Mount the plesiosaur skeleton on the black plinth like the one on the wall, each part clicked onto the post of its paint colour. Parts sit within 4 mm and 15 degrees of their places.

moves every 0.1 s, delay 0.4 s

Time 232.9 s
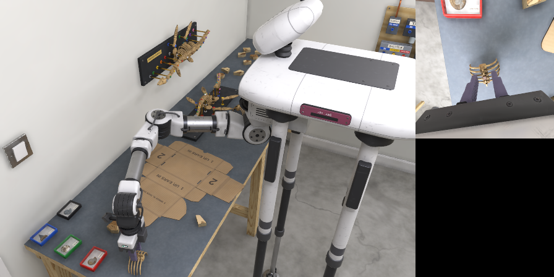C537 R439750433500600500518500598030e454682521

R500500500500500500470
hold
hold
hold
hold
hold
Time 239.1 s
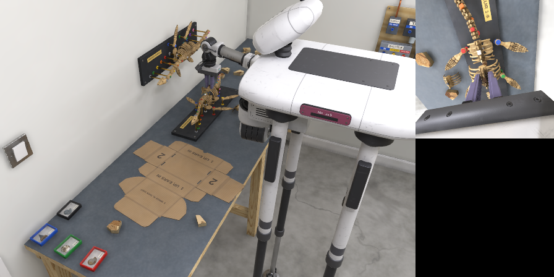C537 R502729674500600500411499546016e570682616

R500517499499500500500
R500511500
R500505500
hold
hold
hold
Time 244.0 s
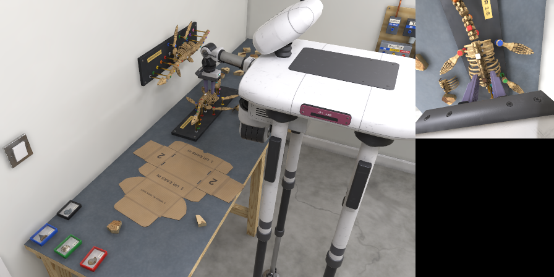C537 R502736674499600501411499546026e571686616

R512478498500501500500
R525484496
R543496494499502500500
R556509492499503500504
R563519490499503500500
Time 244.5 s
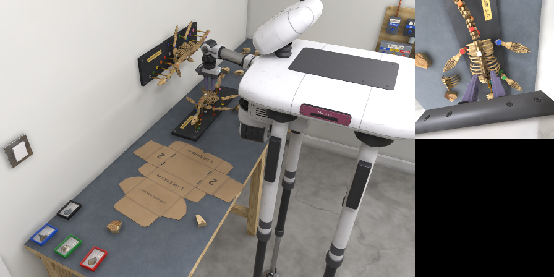C537 R502730674499600501411499546026e570683616

R561523490500503500500
R554526492500503500500
R541527494
R523526496499501500500
R509520499
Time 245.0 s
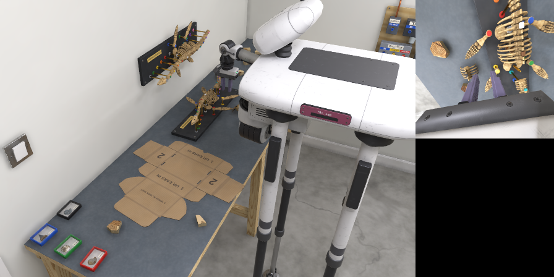C537 R527732669499600500413499550026e588683608

hold
R500503500
hold
hold
R500505500
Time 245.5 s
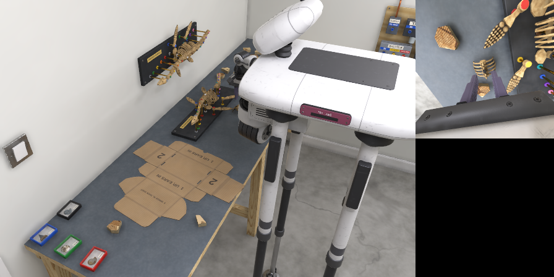C537 R542744667499600500415499552030e601690599

R500511500
R500516500
R500517500
R500516499
R499513500
R500508500
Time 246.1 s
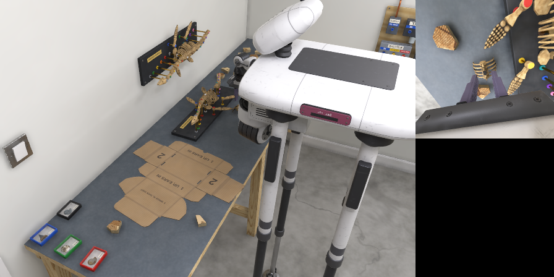C537 R542746667499600500415499552030e601691599

R500505500
hold
hold
R500500500500500500470
hold
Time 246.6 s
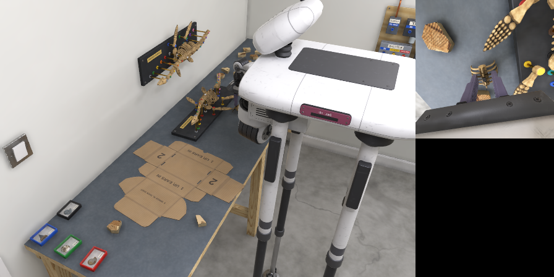C537 R541753667499600500415499552030e601695599

hold
hold
hold
hold
R500498500
R500490500
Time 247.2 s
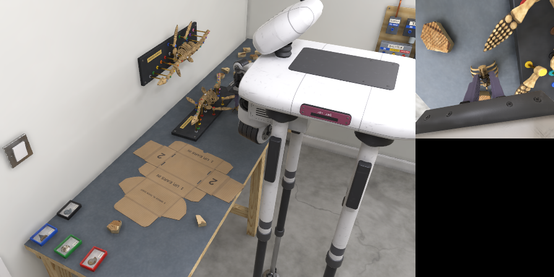C537 R542754667499600500415499552017e601695599

R500481500e501494501
R500476500
R500477500
R500485500
hold
hold
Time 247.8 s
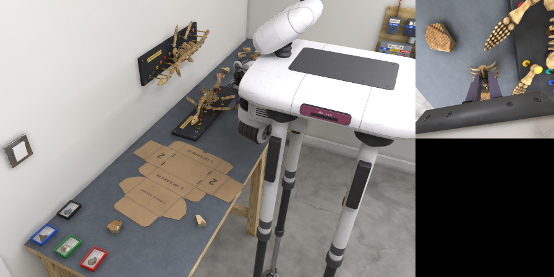C537 R542750667499600500415499552016e601694599

R500500500
R500499500
R499493501
R495485503500499500500
R483475508
R471468514500498500500
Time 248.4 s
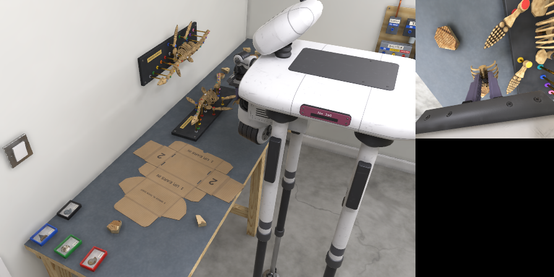C537 R542744667499600500415499552016e601691599

R461464520500498500500
R456465522500497500500
R453466523
R454469523501498500500
R460479520501498500500
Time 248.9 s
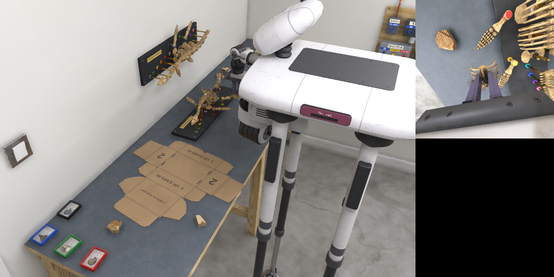C537 R535735670499600500414499551016e595686603

R468491517501498500500
R479511511500498500500
R488525506
R495528503
R499521501
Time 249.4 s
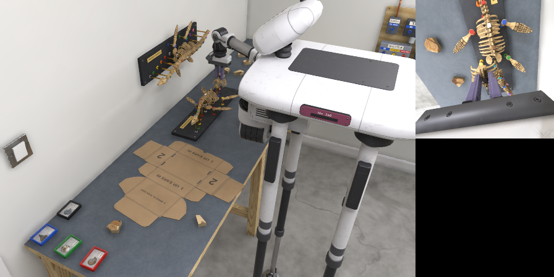C537 R513719682499600500412499547016e571677614

R500512500
hold
hold
hold
R501508500
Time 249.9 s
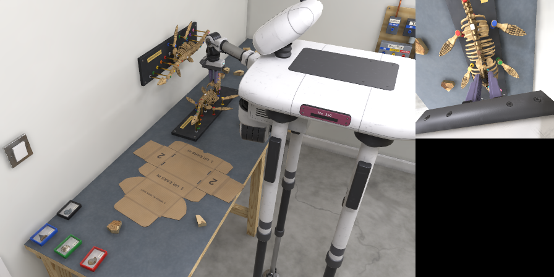C537 R507728685499600500411499545016e565681617

R501515500
R500517500
R500511500
R500506500
hold
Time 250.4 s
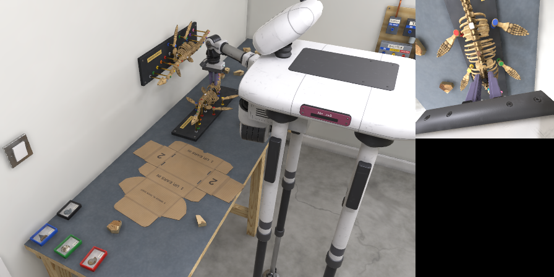C537 R507731685499600500411499545016e565682617

hold
R500499500501500500500
hold
hold
R500506500
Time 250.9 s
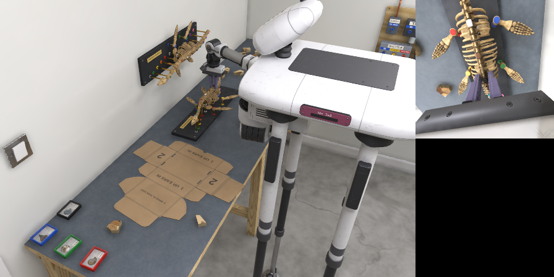C537 R507735685499600499411499545016e566685617

R500512500
R500517500
R500522501
R500524501
R500522501
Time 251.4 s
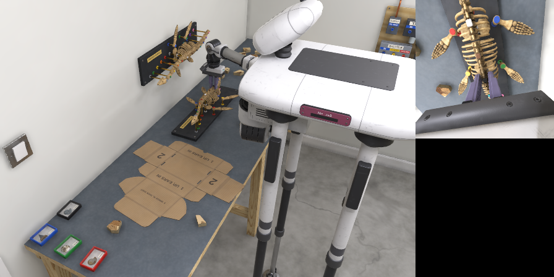C537 R507736685499600500411499546016e566685617

R500514500
R500506500
R500502500
R500499500
R500498500
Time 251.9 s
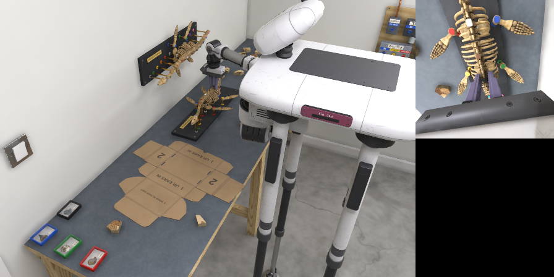C537 R507736685498600501411498545016e566686617

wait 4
R500500500500500500500
hold
hold
hold
R500500500500500500510
hold
hold
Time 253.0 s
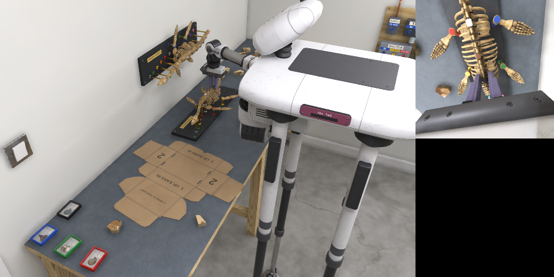C537 R507736685499600501411499545016e567685617

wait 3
R500497500
R501488500
R507479497
R520474490499501499500
R536475483
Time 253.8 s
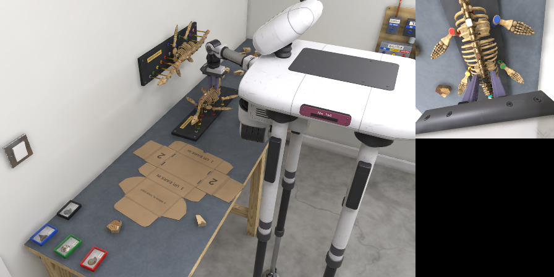C537 R507736685499600501411499545026e567685617

R550478477500500500500
R558482472500500500524
R558484471
R551487475499500500500
R537491482
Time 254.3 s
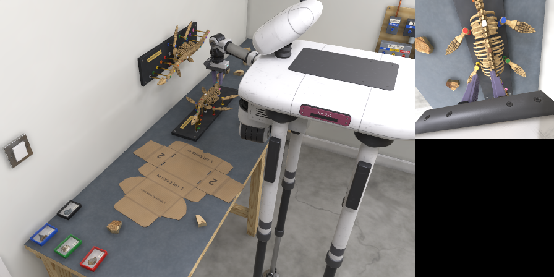C537 R514726681500600500411500546026e574680614

R523495489
R510498495
hold
hold
hold
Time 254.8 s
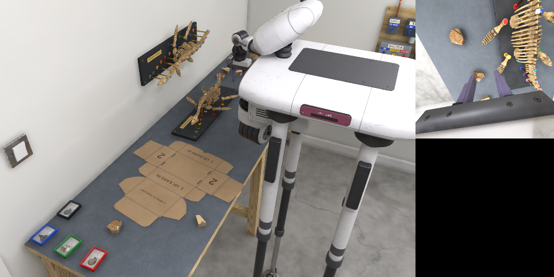C537 R540719668499600501411499546048e598677600

hold
hold
hold
hold
hold
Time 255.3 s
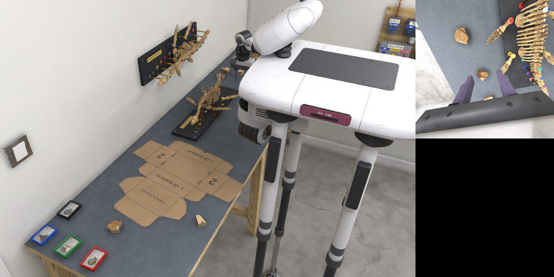C537 R543718667499600500411499546050e600677599

hold
hold
hold
hold
hold
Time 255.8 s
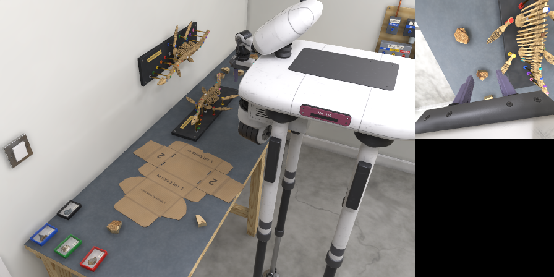C537 R543718667500600500411500546050e599677599

done
